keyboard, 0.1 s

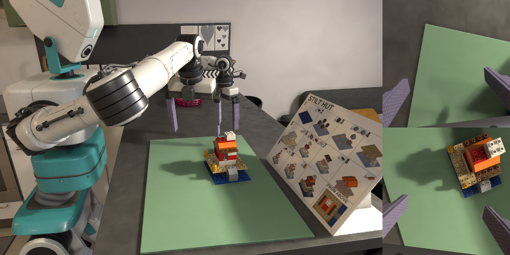R 8 309 762, 6 98 20, 95 0 -31, 128. L 150 409 1096, 7 100 4, 45 0 -89, 128. Base. Camera 1415, -1 37 93, 100 2 0

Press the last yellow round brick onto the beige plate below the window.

esc
